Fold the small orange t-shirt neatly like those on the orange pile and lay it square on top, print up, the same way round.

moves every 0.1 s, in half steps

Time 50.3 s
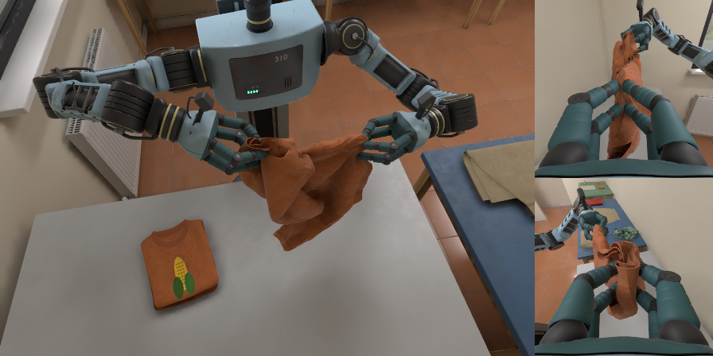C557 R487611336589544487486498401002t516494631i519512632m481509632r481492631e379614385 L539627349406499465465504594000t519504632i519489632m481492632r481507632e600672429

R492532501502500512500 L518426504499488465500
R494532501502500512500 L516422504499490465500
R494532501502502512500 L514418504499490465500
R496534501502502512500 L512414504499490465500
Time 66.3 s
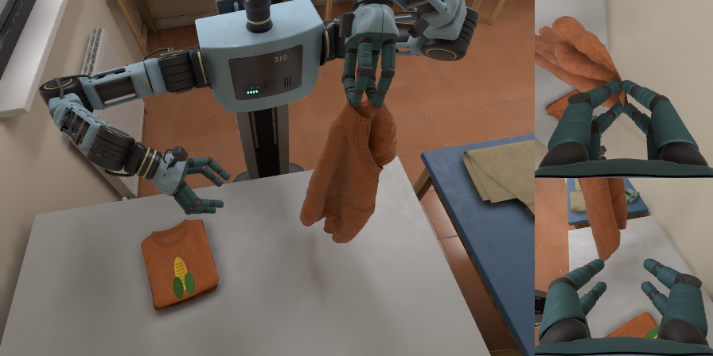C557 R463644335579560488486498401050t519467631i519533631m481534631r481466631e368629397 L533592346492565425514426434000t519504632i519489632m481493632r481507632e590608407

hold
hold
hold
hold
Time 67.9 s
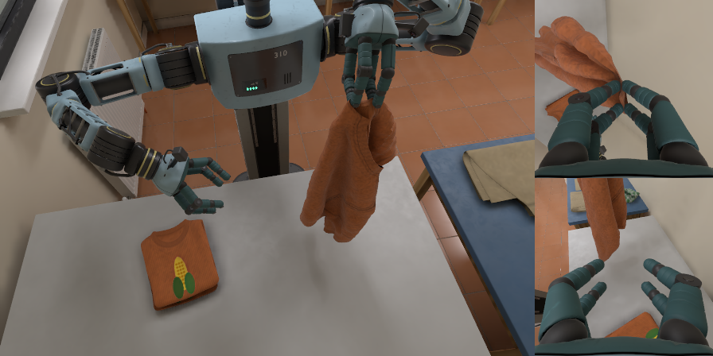C557 R463644335579560488486498401050t519467631i519533631m481534631r481466631e368627397 L533592346492565425514426434000t519504632i519489632m481493632r481507632e591606408

Re497468504 Le516482502
R502500502e497464504 Le518480502
Re498458502 Le518478504
R502500502e498458502 Le518478504
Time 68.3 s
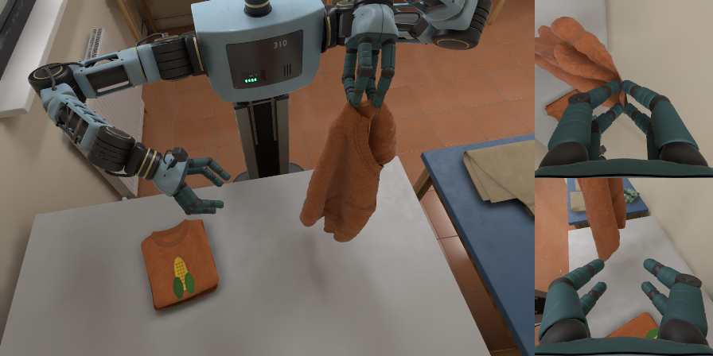C557 R463645335579560488486498401050t519467631i519533631m481534631r481466631e367621398 L532592346492565424514426434000t519504632i519489632m481493632r481507632e594602409

Re498456502 Le517476506
Re500456502 Le517476506
Re500456500 Le515476506
Re500456500 Le515476506
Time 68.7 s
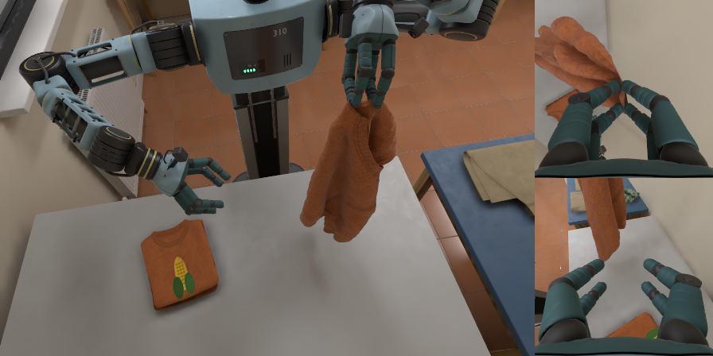C557 R463645335579560488486498401050t519467631i519533631m481534631r481466631e367614399 L533592346492565425514426434000t519504632i519489632m481493632r481507632e597598410

Re500454498 Le515474506
Re501450496 Le515472508
Re501448496 Le515472508
Re503448494 Le513470508
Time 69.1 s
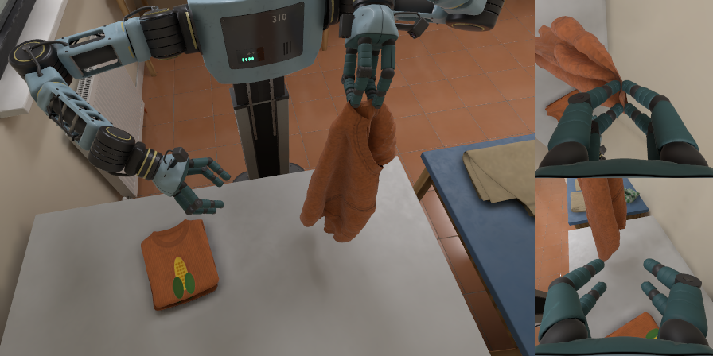C557 R463645335579559488486498401050t519467631i519533631m481534631r481466631e367607398 L533592346492565425514426434000t519504632i519489632m481493632r481507632e599594411

Re503446492 Le513470510
R499498504e503450492 Le511472510
Re503458492 Le509476507
Re503466492 Le507480505
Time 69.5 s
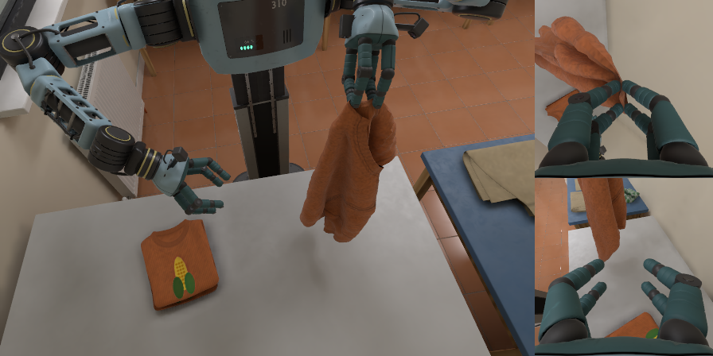C557 R463645335579560488486498401050t519467631i519533631m481534631r481466631e367599398 L533592346492565425514426434000t519504632i519489632m481493632r481507632e601590413

hold
R502496502e503480494 Le504488503
Re503488496 L502496502
L502496502
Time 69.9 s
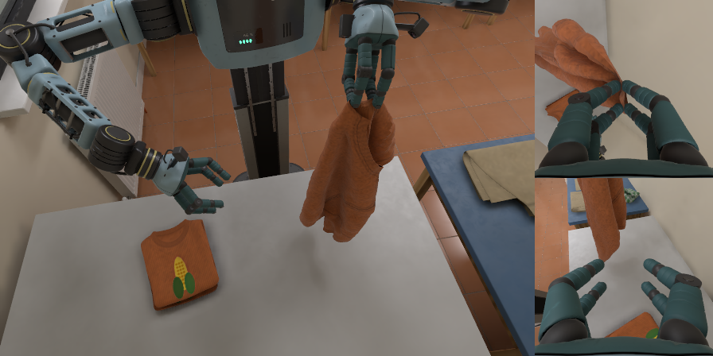C557 R463644335579560488486498401050t519467631i519533631m481534631r481466631e368596397 L533592346492565425514426434000t519504632i519489632m481493632r481507632e602587413

hold
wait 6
R501498504500500498500 L502498502501500496500
R503500505501500496500 L502498502503500492500
R507500507499502494500 L502500500508500487500
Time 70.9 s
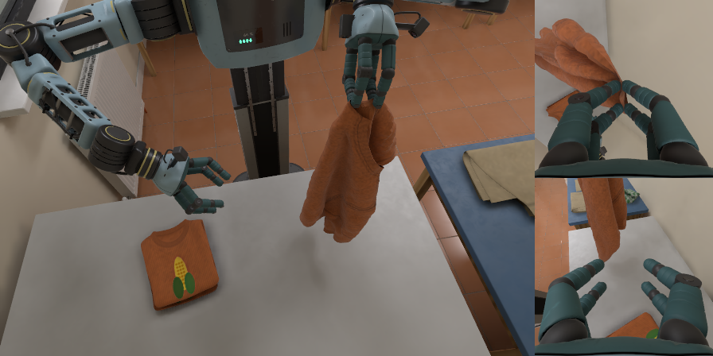C557 R463644335580559488486498401050t519467631i519533631m481534631r481466631e368596397 L533592346493566425513426434000t519504632i519489632m481493632r481507632e602587413

R509500509499502492500 L502500498511500481500
R512502512498502488500 L503500496514502476500
R514502512498500486500 L503500494516502470500
R516502514498502486500 L503500494519502468500
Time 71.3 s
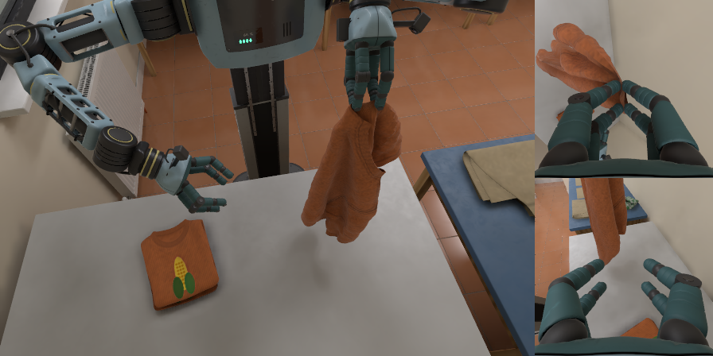C557 R465645337583554487485498401050t519467631i519533631m481534631r481466631e367596398 L533593345501571430504430429000t519504632i519489632m481493632r481507632e598584409

R514500514498502486500 L503500494519500468500
R514500514498502486500 L505500495519500468500e465464475
R514502514498502486500 L505502497519502466500e466452483
R516502512498502486500 L505502497519502466500e465444489
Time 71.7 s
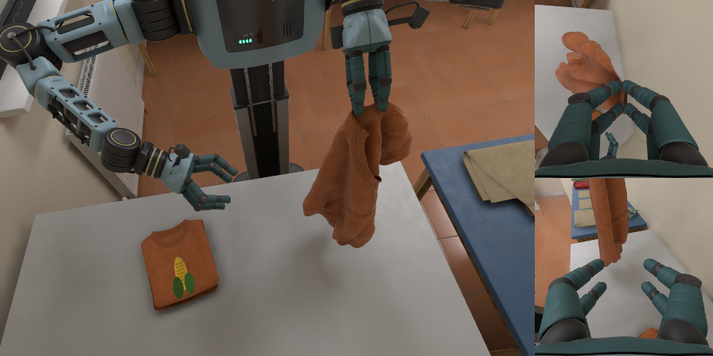C557 R467645338586548485484498401050t519467631i519533631m481534631r481466631e367597399 L534593344512577437493437422000t519504632i519489632m481493632r481507632e593578405

R516502514498502486500 L505502497519502466500e465442493
R516500514496502485500 L505502495519500468500e463444493
R516502514496502485500 L507500495519500468500e460446494
R516502512498502486500 L507500495519500468500e458448496
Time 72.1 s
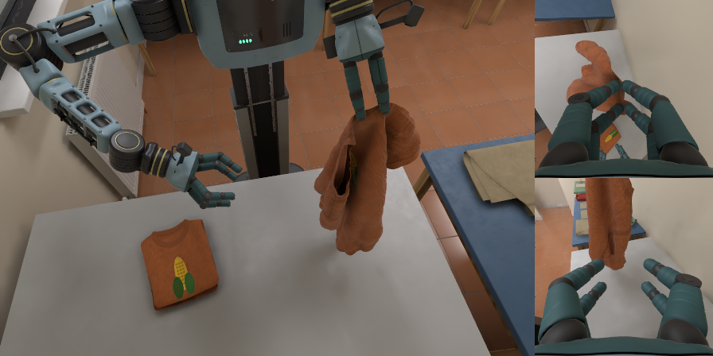C557 R470645340590540484483498401050t519467631i519533631m481534631r481466631e367598399 L535594343528580446481450416000t519504632i519489632m481493632r481507632e587569404

R516502512498502486500 L505502495519502468500e456450496
R518500513498500486500 L505502495516502470500e456454496
R516500512498500486500 L505502497516502472500e456458496
R516502512498500488500 L505502497516502472500e456462498
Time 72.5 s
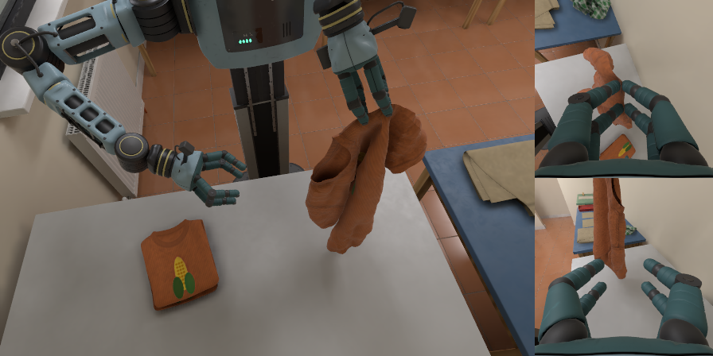C557 R472646342593532483482499402050t519467631i519533631m481534631r481466631e367600398 L536595342541579454472463411000t519504632i519489632m481493632r481507632e580562403

R514502514498502488500 L506502497516500472500e454464498
R512502512498502488500e500546514 L505502497516500472500e452466497
R512502512498502486500e502550516 L505502497516500470500e448466499
R512502512498504486500e501552518 L505502495518502470500e444466498
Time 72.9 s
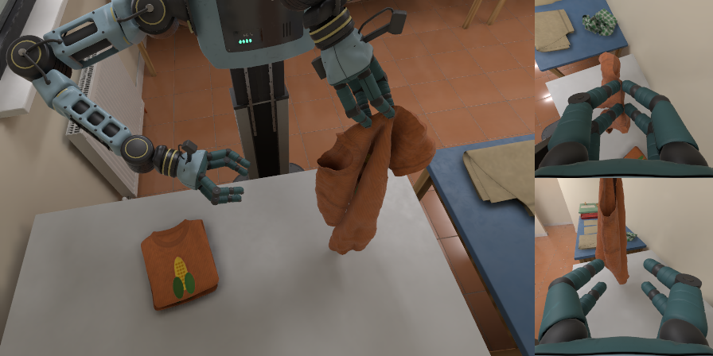C557 R475646343595526482482499402050t519467631i519533631m481534631r481466631e367606400 L537595341553575461467476409000t519504632i519489632m481493632r481507632e572556403

R512502512498504486500e503550519 L507502495519502468500e439468500
R514502512498504486500e506548517 L507502495519502468500e437472499
R514502512498502484500e508548517 L507504495519502468500e436476499
R516502512498502484500e508548517 L505504495519502468500e434478499
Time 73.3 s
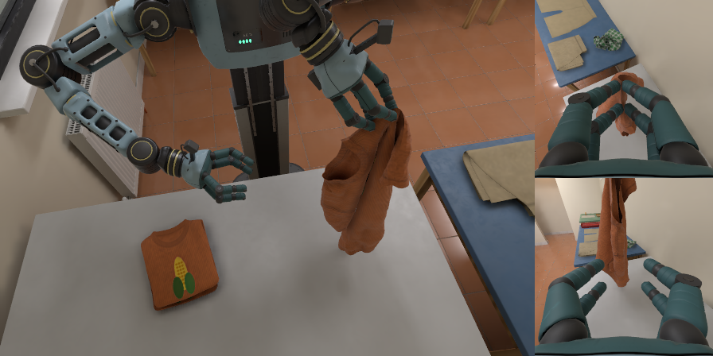C557 R477646345596518481480500402050t519467631i519533631m481534631r481466631e368613403 L538596339565569469464492407000t519504632i519489632m481493632r481507632e563551403

R516504514496502485500e510548518 L505504495519502468500e432482498
R516504514498502486500e510546518 L507502495517502468500e434488497
R514502512498502488500e512544518 L506502497516502470500
R513500510498502488500 L506502497514500474500
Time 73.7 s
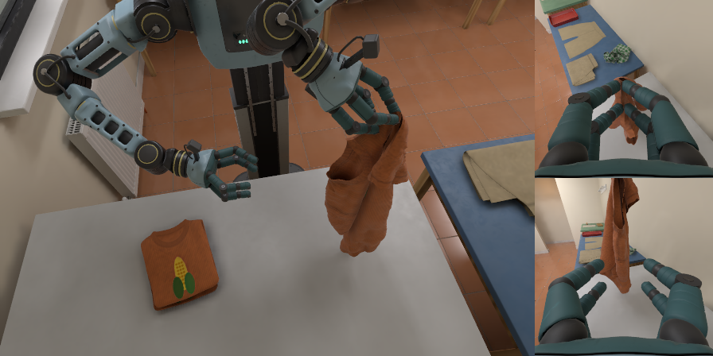C557 R479647346597509480479500402050t519467631i519533631m481534631r481466631e369621405 L538596338576559475463508408000t519504632i519489632m481493632r481507632e553549402

R511500510 L504502499511500479500
R509500507499502494500 L504502499508500485500
hold
R503500505
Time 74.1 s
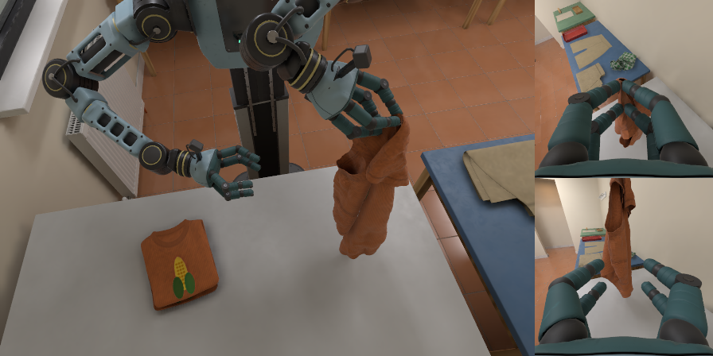C557 R480647347598506479479500402050t519467631i519533631m481534631r481466631e370625407 L539597337582553478464516408000t519504632i519489632m481493632r481507632e549550401

hold
hold
R501498504
hold
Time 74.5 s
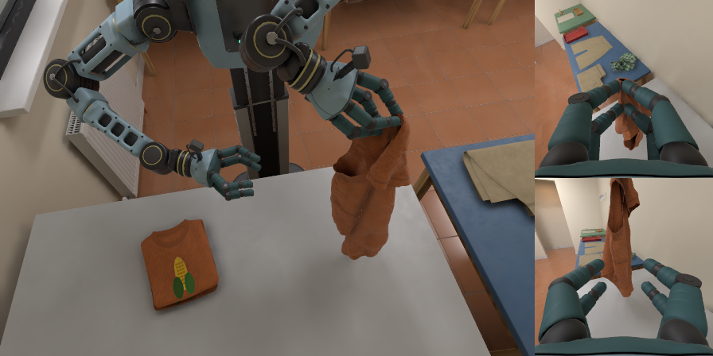C557 R480647347598505478478500402050t519467631i519533631m481534631r481466631e371625407 L539597337582552478464517408000t519504632i519489632m481493632r481507632e548550401

hold
hold
hold
hold
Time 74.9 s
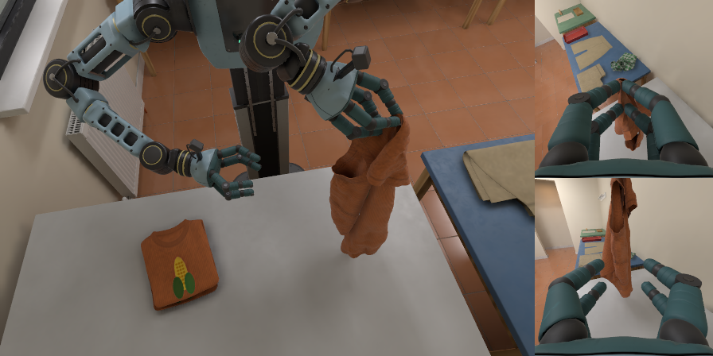C557 R480647347598505478478500402050t519467631i519533631m481534631r481466631e371625407 L539597337582552478464517408000t519504632i519489632m481493632r481507632e548550401

hold
hold
hold
hold
hold
